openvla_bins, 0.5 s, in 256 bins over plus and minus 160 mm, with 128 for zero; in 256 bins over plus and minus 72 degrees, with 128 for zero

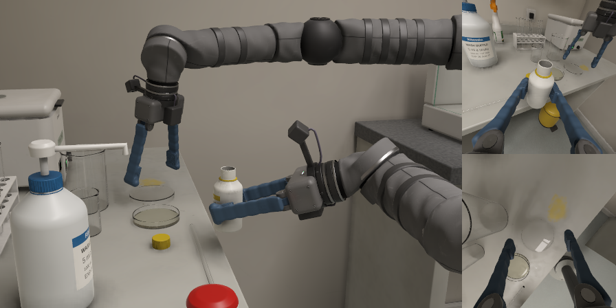R -162 34 1042, -15 91 38, 55 -24 80, 112. L -8 85 818, -90 24 36, 30 -27 92, 43. Camera 384, 0 -96 -28

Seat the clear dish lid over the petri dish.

126 129 129 128 128 128 230 128 128 128 128 128 128 69
